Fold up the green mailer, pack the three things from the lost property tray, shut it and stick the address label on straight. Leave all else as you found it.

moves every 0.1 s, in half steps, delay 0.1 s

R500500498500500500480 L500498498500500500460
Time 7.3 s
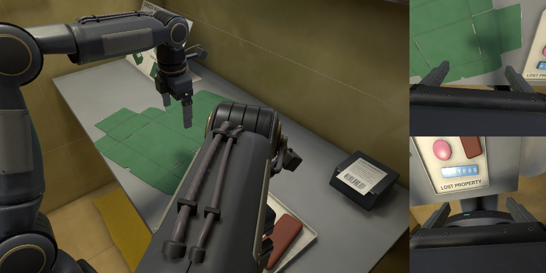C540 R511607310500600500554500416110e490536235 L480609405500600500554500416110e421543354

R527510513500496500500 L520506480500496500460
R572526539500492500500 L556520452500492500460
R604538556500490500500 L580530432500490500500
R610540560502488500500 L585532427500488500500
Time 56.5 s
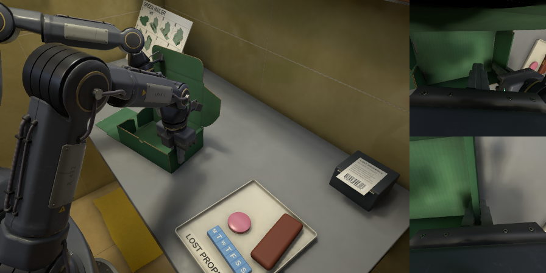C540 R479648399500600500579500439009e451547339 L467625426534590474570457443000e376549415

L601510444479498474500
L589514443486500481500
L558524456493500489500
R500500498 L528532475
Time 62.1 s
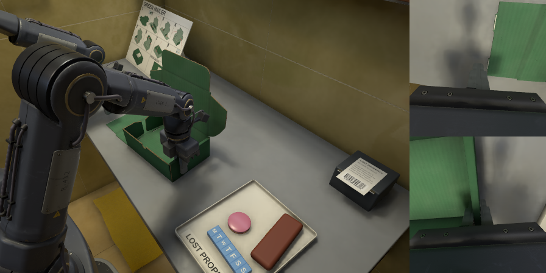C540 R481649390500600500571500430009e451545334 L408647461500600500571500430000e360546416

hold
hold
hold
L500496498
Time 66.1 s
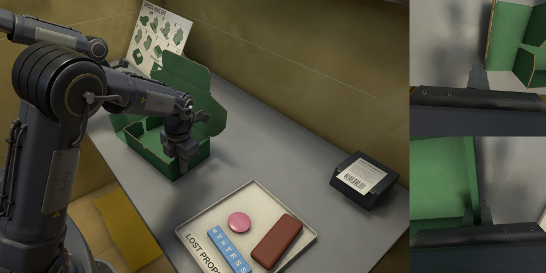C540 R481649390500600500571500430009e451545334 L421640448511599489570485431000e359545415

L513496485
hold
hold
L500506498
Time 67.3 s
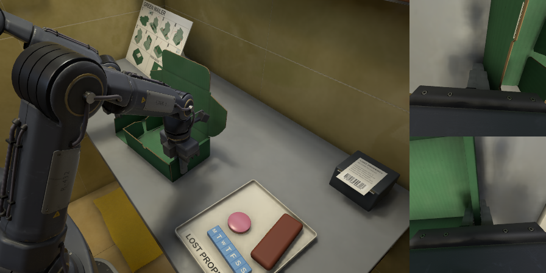C540 R481649390500600500571500430009e451545334 L424653446499600501571501430000e369547415

L511474489
L513464487498500496500
L518456482493500491500
L526452475487500485500
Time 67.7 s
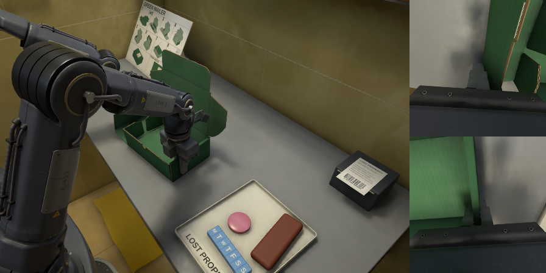C540 R482649390500600500571500430009e451545334 L424647445500600500571500430000e368546414

L535456466478500476500
L541464462469500469524
L535482465465500465500
L522494478466500465540
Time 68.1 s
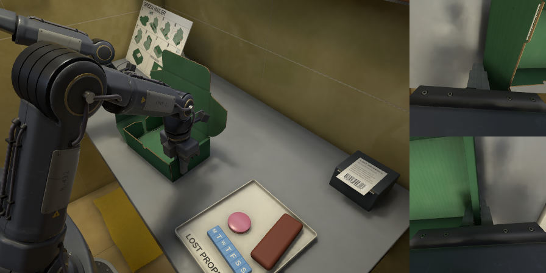C540 R482649390500600500571500430009e452545334 L430639440516597483569477432000e361545414

L505484493468500465540
L500472498473500468540
L505466493475500474540
L518468482480500480532
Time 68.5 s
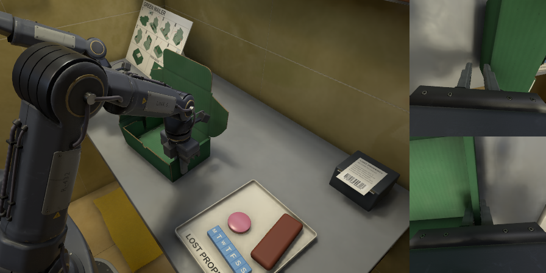C540 R482649390499600501571501430009e452545333 L432636438538585463560447440029e355548419

L529478471487500487500
L535490463
L536504460500500502500
L535516463504500504492
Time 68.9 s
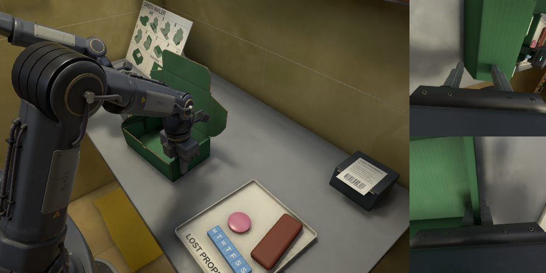C540 R482649390500600500571500430009e451545334 L438632432544579457556438445054e354548420

L526522473511500509500
L516526482518500518488
L509526489527500530500
L503526494536500537500
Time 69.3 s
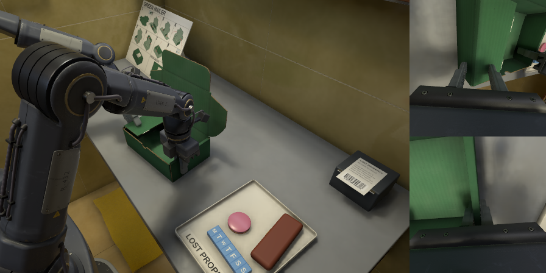C540 R482649390500600500571500430009e451545334 L442637427536586465562450439042e359548419

L502522496535500533500
L500520498529500529500
L500518500525500528500
L500518500524500524500
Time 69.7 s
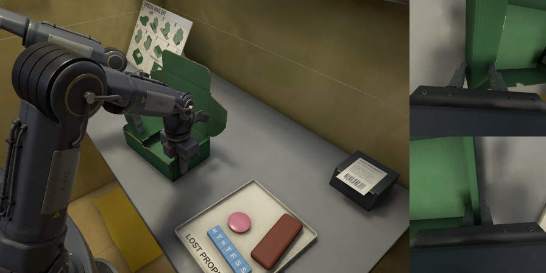C540 R482649390500600500571500430009e451545334 L443641427514598486570480431042e369545412

L498530500522500520500
L498538500515500515486
L496530500509500509500
L492512503502500504472
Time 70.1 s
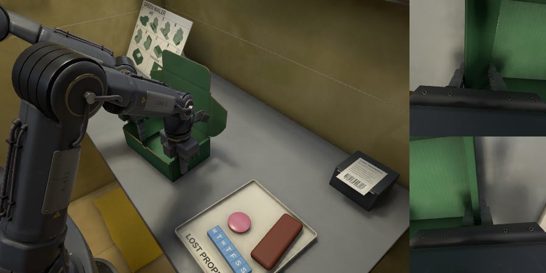C540 R482649390500600500571500430009e451545334 L443647427501600500571499430042e379546408

L491502507
L489498509500500500473
L494496505
L496496500
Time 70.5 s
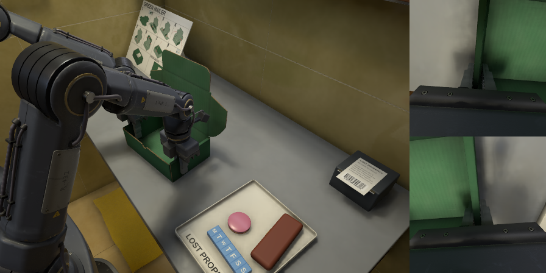C540 R482649390500600500571500430009e451545334 L441648429500600500571500430014e379547408

hold
L498498500
L498498500500500500496
hold
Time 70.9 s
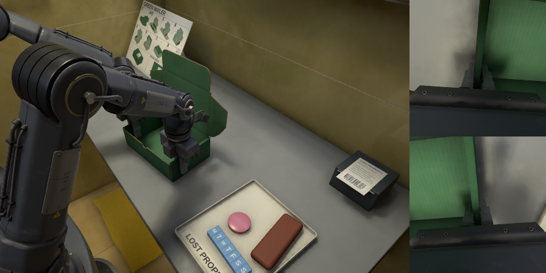C540 R482649390500600501571500430009e451545333 L440647429500600500571500430011e378546408

L500498500
hold
hold
R498508496498500500521
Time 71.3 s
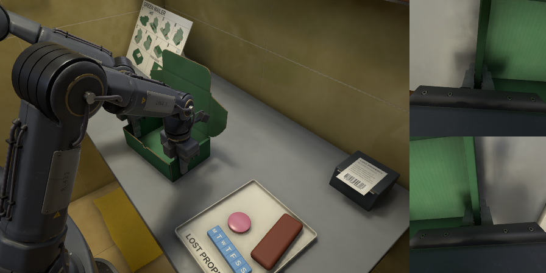C540 R482649390500600501571500430009e451545333 L440647429500600500571500430010e378546408

R498494496
R498458496
R498418498
R496396500
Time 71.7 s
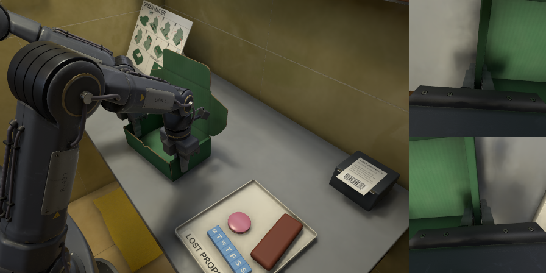C540 R482643389501600499571499430019e450544332 L441647430500600500571500430010e378546408

R495406509504500504474
R479440554516500517500
R460472604527500530500
R450488629534500535500 L500500500500500500496
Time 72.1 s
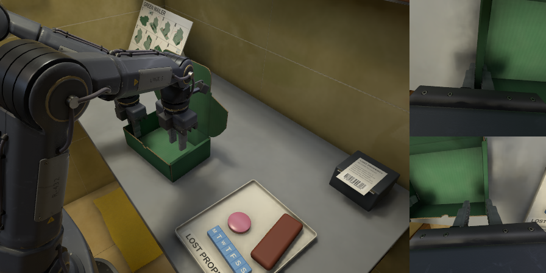C540 R479627397493599507571510430030e449541326 L440647429500600500571500430009e378546408

R445490634538500537500
R438494631540500538500 L498498498
R433502623538500537500 L498498498500500500508
R424508612531500529500
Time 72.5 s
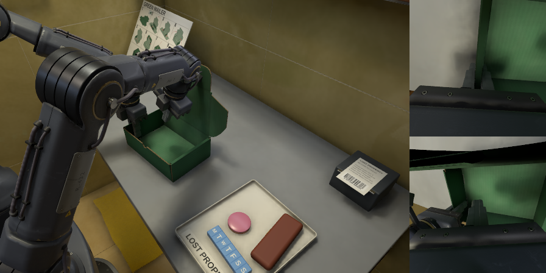C540 R467625425467589532563546438000e456548336 L440647430499600500571500430009e378546408

R424516592520500520500e503534552 L500498498500500498500
R443526560511500513500e496526543
R471536529e501520526 L498500498
R489540509504502502500 L500506498
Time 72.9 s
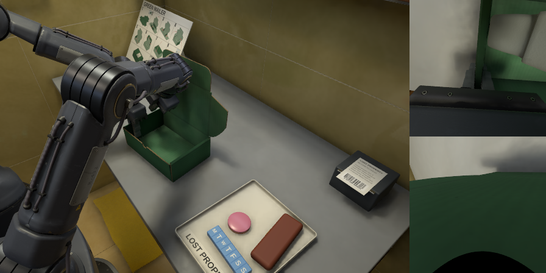C540 R454629442456579542556561444000e458555346 L440647430500600500571500430009e378546408

R496540500 L500512498
R500534498 L500510498
R500538498498500498500
R500540498
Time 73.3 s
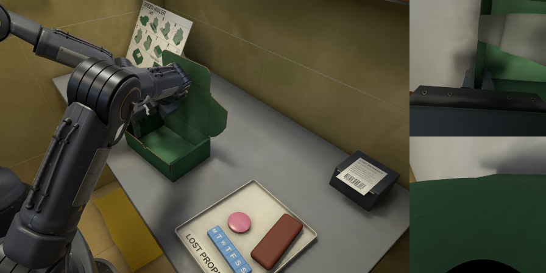C540 R453634442456577545555563446000e460556347 L440648430500600500571500430010e378546409

hold
hold
L500502498
hold
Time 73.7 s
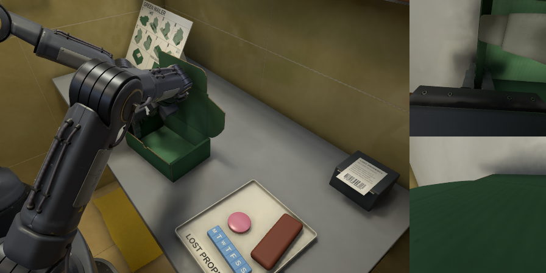C540 R453635442455577545555564446000e460557347 L440649430500600500571500430010e379547409

R500520498 L500502498500500500521
R503488494 L500500498
R513462485495500494500
R527452469495500492500 L500496498
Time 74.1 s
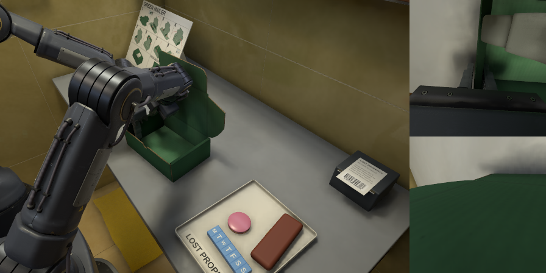C540 R454633442455578543555562445000e460557347 L441649430500600500571500430024e378547409

R541462446491500489500 L498478496
R551476427484500483500 L498442498
R554482412476500476500 L500412498
R545486407467500467500 L500402498
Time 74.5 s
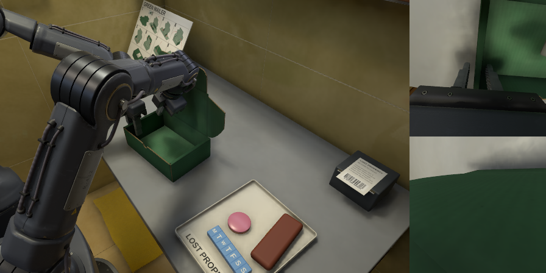C540 R463626430463586537561552440000e458551340 L440641430500600500571500430031e376545408

R549490403465500465540 L489410511500500500529
R563494406480500478540 L464438540
R579498406493500493540 L444460566
R586500409498500500540 L437468574
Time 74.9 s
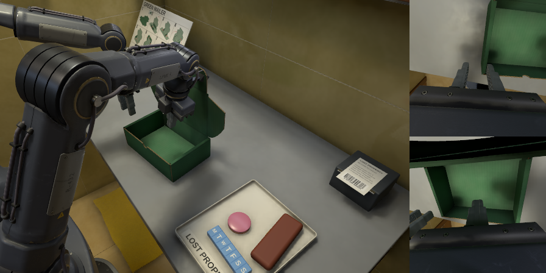C540 R476624410481596520568528432000e453545332 L435625435501600500571500430042e368542405

R586500409498498500540 L444472564
R584500408500498500540 L467484535
R577500406500502500500
R567500407498510500500e507496463 L500500498
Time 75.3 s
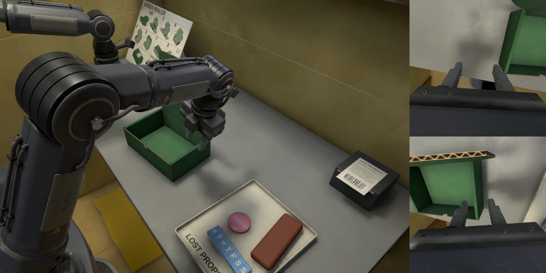C540 R494624390480596520568528433047e459544321 L427620446501600500571499430060e361541407

R554500412496522500500
R535500428492540501500
R524500439488554499500
R517498444488558499500
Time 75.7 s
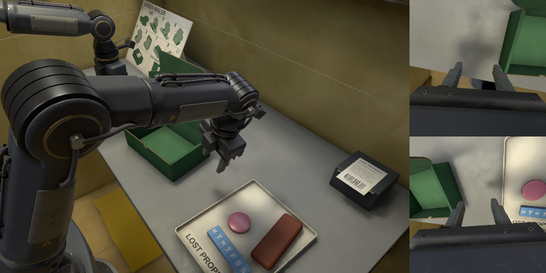C540 R505624373484597520552526419051e459542313 L427620446500600500571500430060e361542407

R515498442488562501500
R512500439488562501500
R510500441490560501500
R510500439490560501500
